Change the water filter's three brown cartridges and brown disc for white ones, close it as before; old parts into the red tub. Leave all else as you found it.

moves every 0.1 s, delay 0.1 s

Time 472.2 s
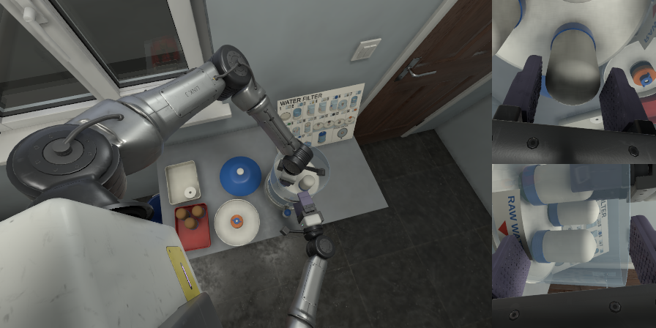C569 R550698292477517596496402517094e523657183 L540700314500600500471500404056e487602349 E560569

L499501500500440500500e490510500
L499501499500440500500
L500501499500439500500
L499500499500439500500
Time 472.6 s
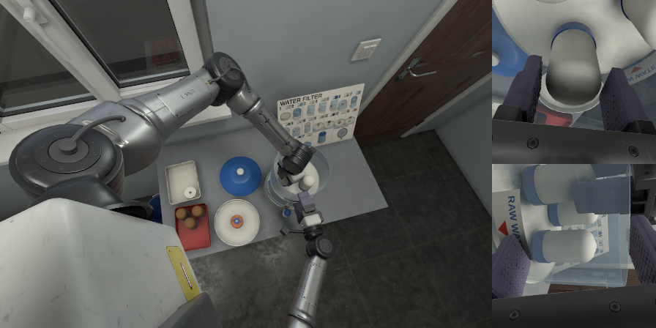C569 R550698292477517596496402517094e523657183 L540700314500600500557500418056e483607349 E560569

L499500500500440500500
L499501500500439500500e491511498
L500501499500440500500
L500500499500439500500
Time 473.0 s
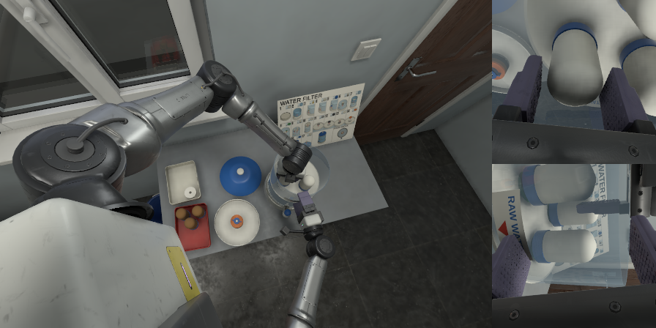C569 R550698292477517596496402517094e523657183 L540700315500600500600500493056e478612348 E560569

L499500499500439500500
L499501500500440500500
L499501499500440500500e492512495
L499501500500440500500
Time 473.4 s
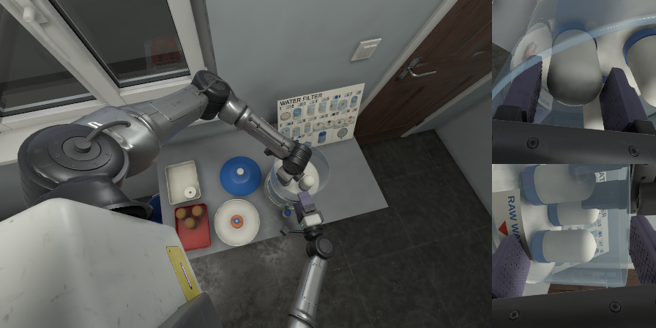C569 R550698292477517596496402517094e523657183 L540700314500600500567500574056e474618346 E560569

L500500499500439500500
L500500499500439500500
L500500499500440500500e493512492
L499501499500440500500
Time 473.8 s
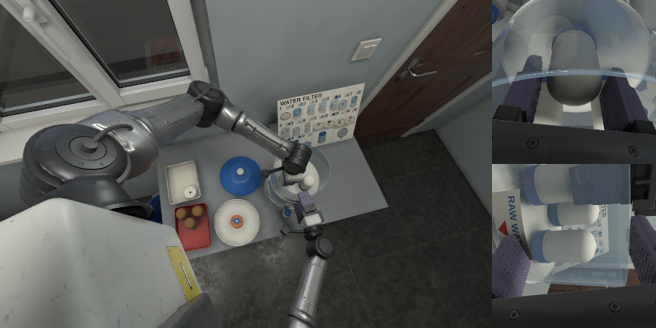C569 R550698292477517596496402517094e523657183 L540700314500600500484500599056e470624343 E560569

L500501500500439500500
L499501499500439500500
L499500500500440500500e492513491
L499500499500440500500
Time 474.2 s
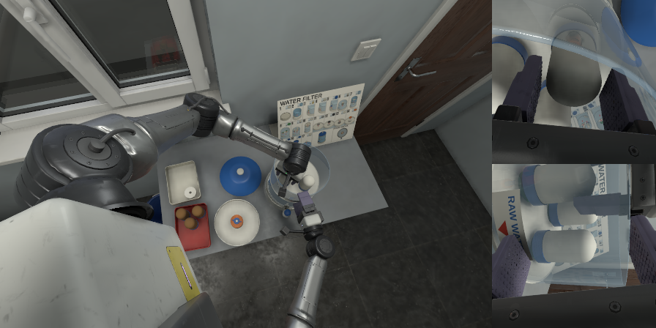C569 R550698292477517596496402517094e523657183 L540700314500600500412500548056e466630339 E560569

L500500499500440500500
L500501499500440500500
L499501500500439500500e493515485
L499500499500439500500
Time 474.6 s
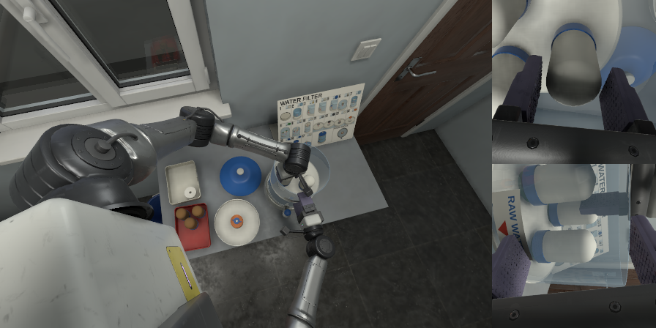C569 R550698292477517596496402517094e523657183 L540700314500600500407500462056e463637333 E560569

L500500499500443500479
L500501499500464500500
L499501500
hold
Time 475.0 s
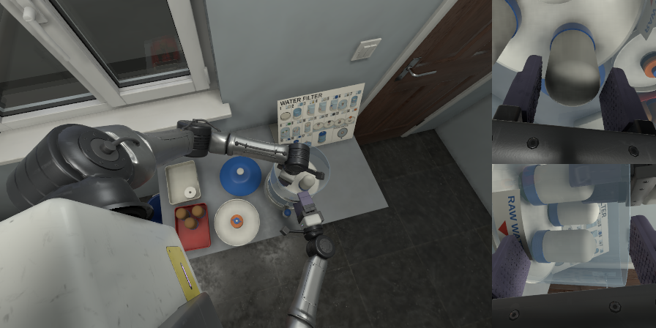C569 R550698292477517596496402517094e523657183 L540700314500600499450500413052e460642327 E560569

hold
hold
L499500499500504500500
L499500499500525500500e503491511
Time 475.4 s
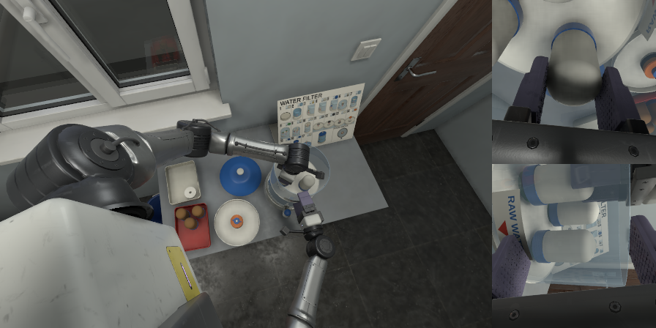C569 R550698292477517596496402517094e523657183 L540700315500600500450500414046e460643327 E560569

L499500499500548500500
L499500499500559500500
L499500499500561500500
L499500499500560500500e508483517
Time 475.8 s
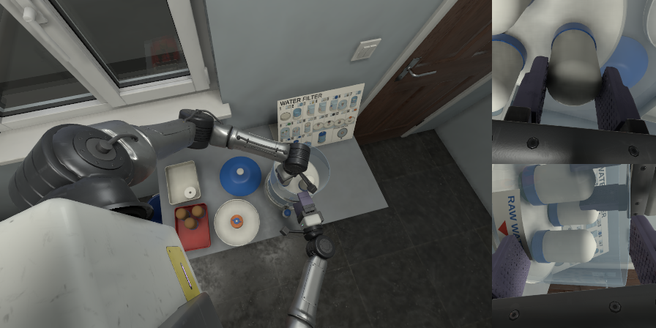C569 R550698292477517596496402517094e523657183 L540700315500600500406500465046e462638332 E560569

L499500499500560500500
L499500499500561500500
L499500499500561500500
L499500499500560500500e509484512
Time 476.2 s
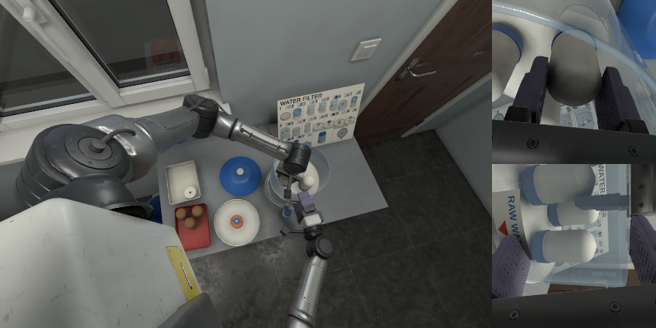C569 R550698292477517596496402517094e523657183 L540700315500600500415500552046e465631338 E560569

L499500499500560500500
L499500499500561500500
L499500499500561500500
L499500499500560500500e509485509
